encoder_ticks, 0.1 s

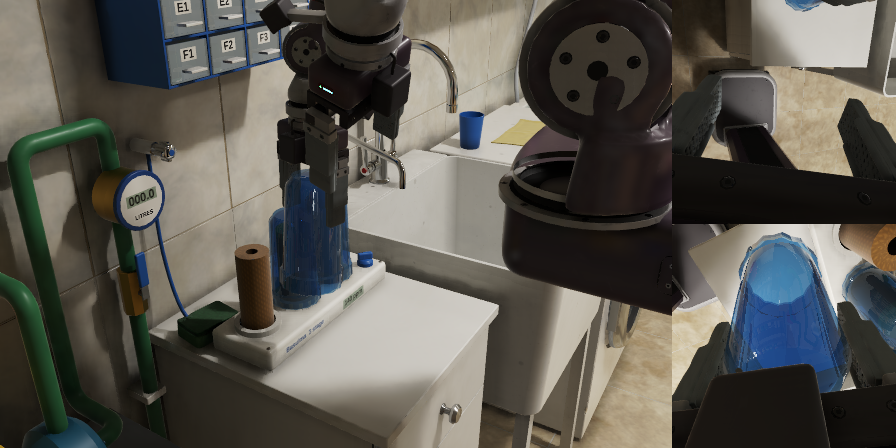R joints -26 47 12 89 0 30 -52, 465 9 291, 3 1 -100, 98 -20 3, 82. L joints 11 -13 23 143 60 26 109, 300 151 443, 28 -33 -90, -14 -94 31, 94. Torso joints 942. Camera -50 692 655, 52 -75 -42, -83 -56 -3
1751,2579,2188,3061,2045,2391,1454,82,2177,1900,2309,3676,2726,2347,3286,94,942

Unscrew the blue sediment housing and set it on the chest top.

1731,2582,2214,3088,2051,2351,1566,74,2177,1899,2309,3676,2727,2347,3286,94,942
